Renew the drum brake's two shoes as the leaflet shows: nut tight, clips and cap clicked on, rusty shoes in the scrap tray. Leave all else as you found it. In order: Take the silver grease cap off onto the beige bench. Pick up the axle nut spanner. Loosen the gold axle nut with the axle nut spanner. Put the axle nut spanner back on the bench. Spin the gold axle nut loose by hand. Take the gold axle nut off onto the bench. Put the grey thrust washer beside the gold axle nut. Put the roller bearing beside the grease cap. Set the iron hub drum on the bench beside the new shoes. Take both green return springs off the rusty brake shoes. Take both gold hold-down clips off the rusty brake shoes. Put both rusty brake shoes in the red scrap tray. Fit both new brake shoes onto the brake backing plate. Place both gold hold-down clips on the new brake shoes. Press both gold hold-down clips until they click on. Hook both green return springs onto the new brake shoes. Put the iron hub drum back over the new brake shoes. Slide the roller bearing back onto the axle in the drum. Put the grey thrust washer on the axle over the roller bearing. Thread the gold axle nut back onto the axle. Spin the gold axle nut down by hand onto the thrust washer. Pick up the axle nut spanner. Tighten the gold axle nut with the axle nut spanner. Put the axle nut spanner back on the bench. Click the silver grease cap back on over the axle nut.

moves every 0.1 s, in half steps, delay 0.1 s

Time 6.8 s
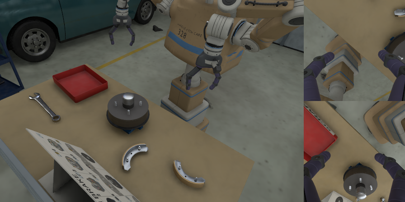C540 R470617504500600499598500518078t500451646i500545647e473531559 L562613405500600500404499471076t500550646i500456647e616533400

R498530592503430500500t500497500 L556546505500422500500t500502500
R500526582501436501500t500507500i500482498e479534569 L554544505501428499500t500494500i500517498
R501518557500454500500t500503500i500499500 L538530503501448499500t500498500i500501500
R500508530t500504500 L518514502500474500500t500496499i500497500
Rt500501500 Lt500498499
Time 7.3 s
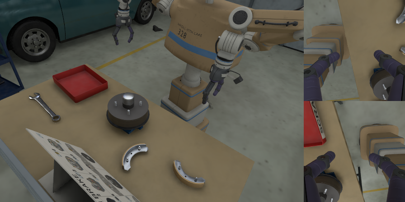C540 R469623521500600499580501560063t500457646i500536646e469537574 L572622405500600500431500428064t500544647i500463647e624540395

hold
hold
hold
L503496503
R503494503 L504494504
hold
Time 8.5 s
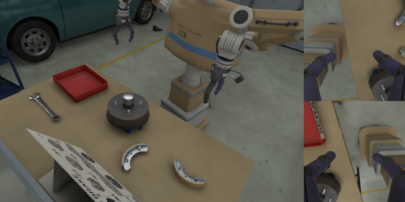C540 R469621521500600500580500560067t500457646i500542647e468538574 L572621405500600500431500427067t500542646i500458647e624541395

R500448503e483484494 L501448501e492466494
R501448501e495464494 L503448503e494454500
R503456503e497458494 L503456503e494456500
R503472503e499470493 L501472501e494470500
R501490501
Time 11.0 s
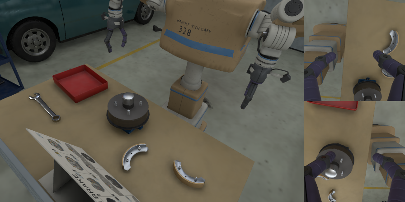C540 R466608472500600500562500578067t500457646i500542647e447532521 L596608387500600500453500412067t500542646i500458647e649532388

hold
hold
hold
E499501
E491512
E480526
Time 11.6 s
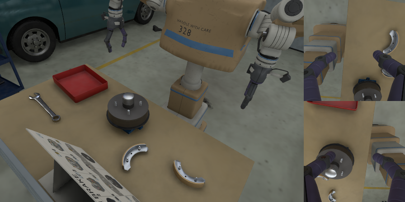C540 R466608472500600500562500578067t500457646i500542647e447532521 L596608387500600500453500412067t500542646i500458647e649532388

E475534
E480527
hold
hold
hold
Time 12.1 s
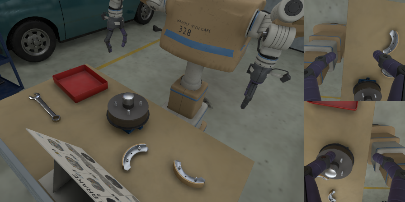C540 R466608472500600500562500578067t500457646i500542647e447532522 L596608387500600500453500412067t500542646i500458647e649532388

hold
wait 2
R516512463500518500500e515484457
R533526423500540500500e534468413
R544534392500554500500e550466383
R549536382498558501500e553490377
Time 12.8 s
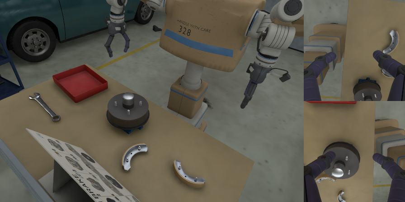C540 R470612462500600501575499566068t500457646i500542647e450529513 L596608388500600500453499412067t500542646i500458647e649532388

R550540379498560501500e552518375
R551544381497562499500e556536377
R549550384497562499500
R544560395497558502500
R529576428497538502500
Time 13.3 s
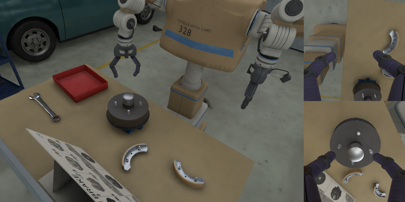C540 R482624432500600501598499519068t500457646i500542647e465532483 L596608387500600500453499412067t500542646i500458647e649532388

R515580469
R503556493
R499522503497500499500
hold
hold
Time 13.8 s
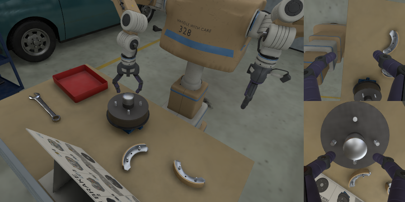C540 R485637425500600501600500508068t500457646i500542647e470544472 L596608387500600500453500412067t500542646i500458647e649531388

R502528503
R502556503
R502562506
R499544506
R499526506
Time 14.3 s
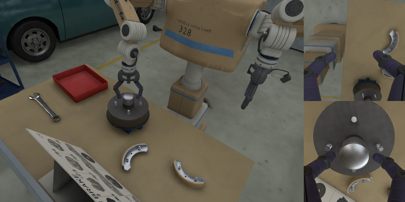C540 R485647425500600501600500508068t500457646i500542647e470550470 L596608387500600500453500412067t500542646i500458647e649532388

hold
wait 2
R499498503t500505500i500495500
hold
Rt500505500i500495500
Rt500505500i500495500
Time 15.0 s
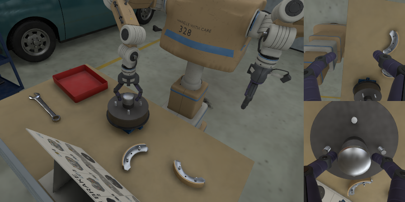C540 R485649425500600500600500508061t500461646i500539647e470552470 L597608387500600500453500412067t500542646i500458647e649532388

Rt500505500i500495500
Rt500505500i500495500
Rt500499500i500495500
Rt500507498i500490498
Rt500522494i500470491
Rt500534487i500455479
Rt500536485i500451475
Rt500537485i500450475
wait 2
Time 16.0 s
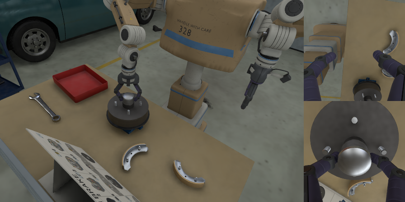C540 R485650425500600500600500508047t500468645i500532646e470552470 L596608387500600500453500412067t500542646i500458647e649532388

R502486503
R502472503
R501446504
R498432511
R495440544
R493458584
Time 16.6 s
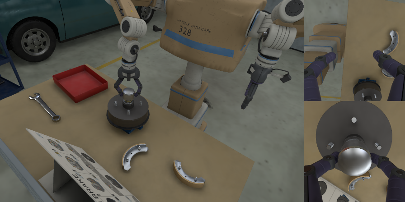C540 R485641425500600500600500508047t500468645i500532646e469547472 L597608387500600500453500412067t500542646i500458647e649532388

R489482615
R488494625
R490502619
R492502601
R496502563502500499500
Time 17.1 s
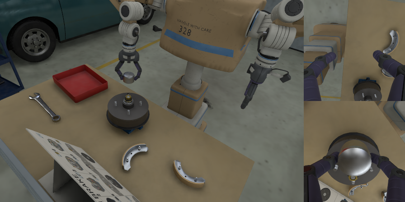C540 R483636451500600499600501508047t500468645i500532646e454542490 L596608387500600500453500412067t500542646i500458647e649532388

R499500524
hold
hold
R500530512e498516494
R500564522e491536494
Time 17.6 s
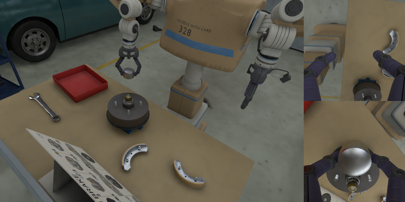C540 R482637459500600500600500508047t500468645i500532646e451543495 L596608387500600500453500412067t500542646i500458647e649532388

R498590530
R496602534
R497604535
R497606535
R499598527e492588513
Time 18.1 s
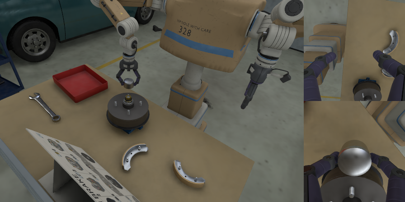C540 R482662466500600501600500508047t500468645i500532646e448562494 L596608387500600500453500412067t500542646i500458647e649532388

R498592523
R499570513
R501544504
R501522502
hold
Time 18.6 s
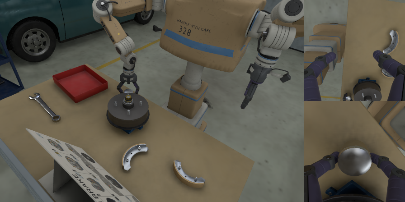C540 R481681469500600500600500508047t500468645i500532646e449576495 L596608387500600500453500412067t500542646i500458647e649532388

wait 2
Rt500519495i500472491
Rt500499500i500499500
Rt500498500i500502500
Rt500496500i500503500
Rt500492500i500508500
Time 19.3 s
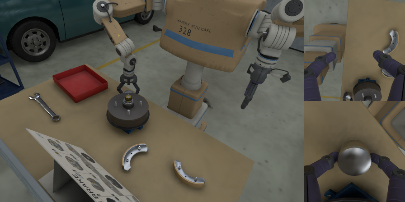C540 R481681469500600500600500508053t500465645i500534646e449576495 L596608387500600500453500412067t500542646i500458647e649532388

Rt500492500i500509500
Rt500495500i500506500
Ri500502500
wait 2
R501482502
R501454502
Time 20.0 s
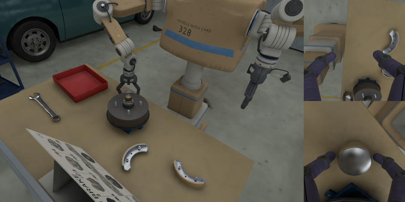C540 R481681469500600500600500508068t500457645i500542646e449576495 L596608387500600500453500412067t500542646i500458647e649532388

R501448502
R499468503
hold
hold
hold
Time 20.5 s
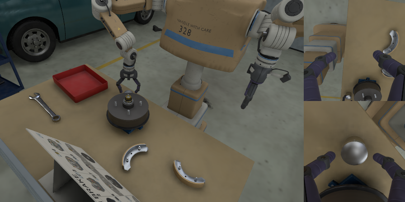C540 R481673470500600500600500508068t500457645i500542646e447571496 L596608387500600500453500412067t500542646i500458647e649532388

hold
R497460502t500506500i500494500 L499524503e493502497
R491424504500506500500t500512500i500488500 L499552503e490504495
R472422509500534500500t500512500i500488500 L499566503e486508493
R452446515500564500500t500511500i500488500 L502560503500500500500e485516488
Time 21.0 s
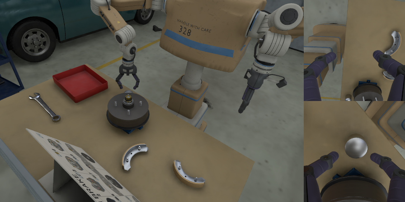C540 R480664470500600499600500504052t500466646i500535647e446566498 L596615387500600500453500412067t500542646i500458647e648532388

R438464519500580500500t500504500i500493499 L501536504
R432468520502584499500t500515496i500477493
R432470520502584499500t500504499i500493498
R434468519500582500500t500514496i500481494e492480550
R433468518501582502500t500495503i500509504
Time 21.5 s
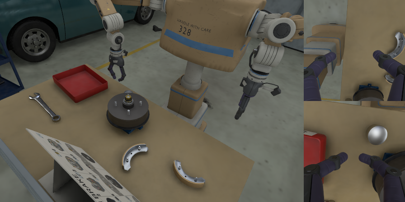C540 R462654475501600500574499433016t500481643i500514643e441558516 L596622388500600500453500412067t500542646i500458647e647534386

R433468518501582502500
R434470519500584500500
R434470519500584500500
R434470519501582502500t500499500
R431468519501582502500
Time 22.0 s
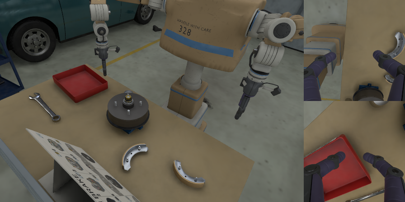C540 R444647479501600500508500400032t500475646i500524647e440557528 L596622388500600500453500412067t500542646i500458647e647534386

R434468519501582502500 L503498501
R435468518501582502500e502484511
R435468518501582502500e503476505
R433468518501584502500e502482503
R434470519501582502500e501490494
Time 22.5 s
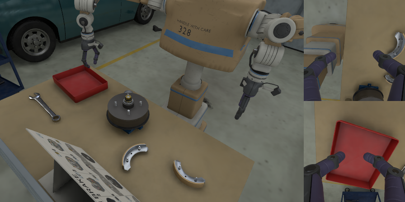C540 R426640484501600500439500421033t500475646i500524647e441553532 L596622387500600500453500412067t500542646i500458647e647534386

R434470517500582500500e502482489
R437470517501578502500
R446472516501568502500
R466480510499544503500
hold
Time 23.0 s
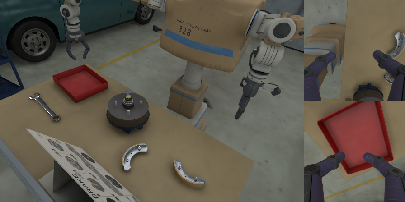C540 R412634487501600499405501469033t500475646i500524647e441551530 L596622387500600500453500412067t500542646i500458647e647534386

R501496502501502502500
hold
hold
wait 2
L503498501
R504498499
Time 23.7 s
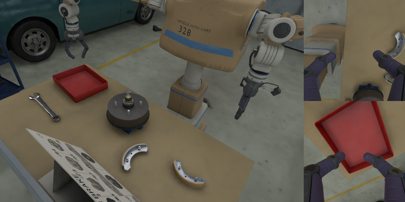C540 R411633487500600500404500472033t500475646i500524647e441551530 L596622388500600500453500412067t500542646i500458647e647534386

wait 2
R504496502
hold
B500498503
B499491510
L503498501 B498480521
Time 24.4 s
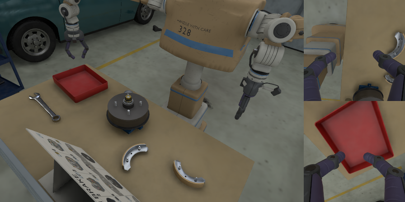C540 R411633487500600500404500471033t500475646i500524647e439551529 L596622388500600500453500412067t500542646i500458647e647534388

B497469532
B496460542
B495453550
L499498503 B495446557
B495440563
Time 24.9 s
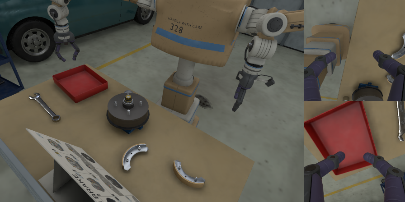C540 R400633478500600500408500460033t500475646i500524647e424551523 L596622401500600500464500407067t500542646i500458647e646534406

B495437567
B495436567
B495438566
B495441563
B496446557
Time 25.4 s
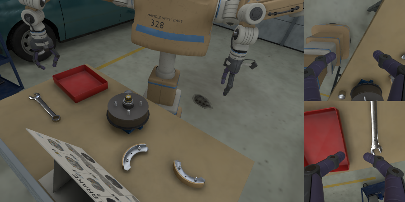C540 R381634454501600500421501438033t500475646i500524647e391551501 L590622429500600500489500401067t500542646i500458647e636535450

B496454548
B496463539
R506494501 B497472529
B498483518
hold
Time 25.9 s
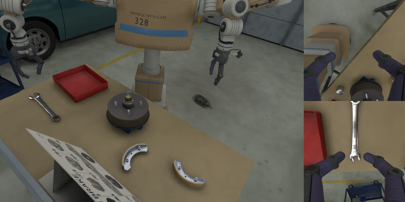C540 R373634438501600500430501428033t500475646i500524647e378551490 L583622443500600500502500400067t500542646i500458647e629535467

hold
hold
hold
hold
R500528504
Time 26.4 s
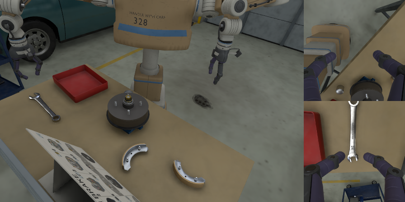C540 R373633437500600500432500427033t500475646i500524647e377551488 L583622444500600500504500400067t500542646i500458647e627534469

R500560504
R500588506
R498598506
R498604508
R498602508
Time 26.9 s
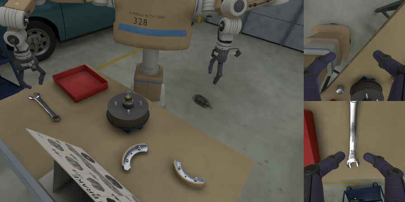C540 R373650438500600501431501427033t500475646i500524647e377558486 L583622444500600500504500400067t500542646i500458647e627534469

R500590506
R500574506
R500540504
hold
R502498502
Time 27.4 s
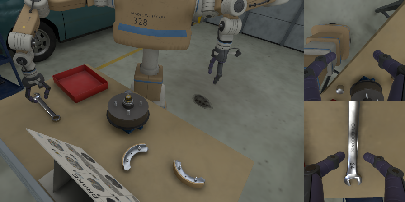C540 R372671439501600501431501427033t500475646i500524647e379569483 L583622444500600500504500400067t500542646i500458647e627534469

hold
R502500502
R504518504
R506536506500498500500
R506542506
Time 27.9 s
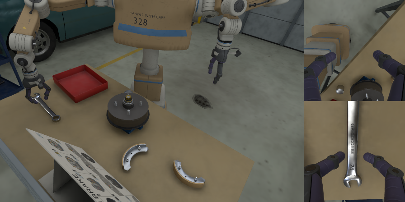C540 R372673439500600500431500427033t500475646i500524647e379571483 L583622444500600500504500400067t500542646i500458647e627534469

R504536504
R502520504
R502506502
hold
hold
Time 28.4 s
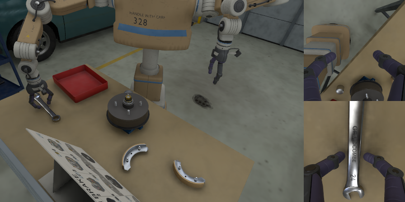C540 R373681439501600500432501427033t500475646i500524647e381576481 L583622444500600500504500400067t500542646i500458647e627534469

hold
hold
R500494502
R500494500
hold
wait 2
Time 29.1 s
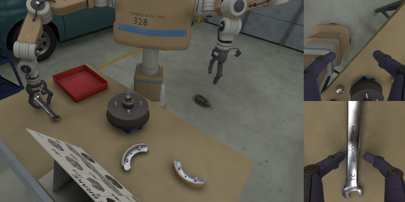C540 R373681439500600500432500427033t500475646i500524647e381575481 L583622444500600500504500400067t500542646i500458647e627534469

R502498504
R502502504
R502504502
R502504502
R502496502
hold
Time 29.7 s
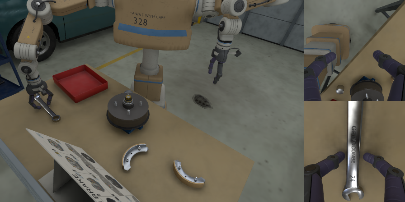C540 R373682439500600500432500427032t500475646i500524646e382576481 L583622444500600500504500400067t500542646i500458647e627534469

hold
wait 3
R500498502t500503500i500497500
Rt500505500i500495500
R502498502500498502500t500505500i500495500
Rt500501500i500495500
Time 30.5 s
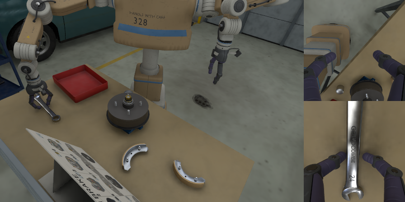C540 R373682439500600500432500427027t500478646i500522647e382576481 L583622444500600500504500400067t500542646i500458647e627534469

Rt500499500i500495500
Ri500495500
Ri500495500
Rt500514495i500482492
Rt500527488i500466480
Rt500535481i500456468
Rt500533482
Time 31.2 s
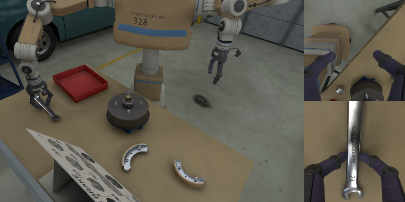C540 R373682439500600500433500426018t500480646i500515646e382576481 L583622444500600500504500400067t500542646i500458647e627534469

Rt500525486i500463475
Rt500526485i500462473
Rt500527485i500461473
R500502504
R500494504
R500484504
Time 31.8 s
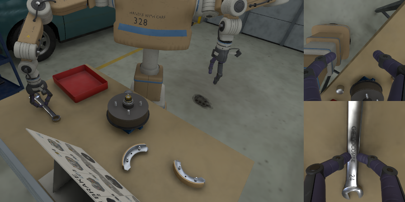C540 R373681439500600500433500426008t500486643i500511644e382576481 L583622444500600500504500400067t500542646i500458647e627534469

R500476504
R502472502
R504476502
hold
Rt500527484i500460471
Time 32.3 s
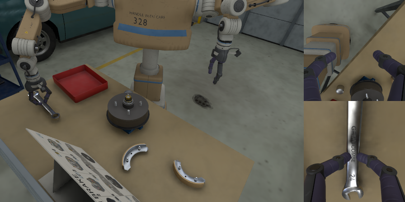C540 R373677439500600500433500426009t500486644i500511645e380573482 L583622444500600500504500400067t500542646i500458647e627534469

hold
hold
hold
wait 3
R502452504
R502406504
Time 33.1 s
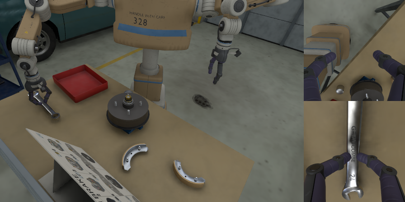C540 R373675439500600500433500426009t500486644i500511645e379572483 L583622444500600500504500400067t500542646i500458647e627534469

R502372502
R504364502
R506360502e493438516
R516362499e502434506
R552386495502488500500e512436493
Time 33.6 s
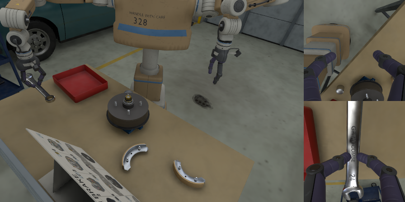C540 R373645439500600499433499426009t500486644i500511645e375560490 L583622444500600500504500400067t500542646i500458647e627534469

R594422491502476500500e521444479
R622460488502468500500e528460465
R635482485502464500500e536478450
R639494485502462500500e545484440
R641494485500464498500e553486435
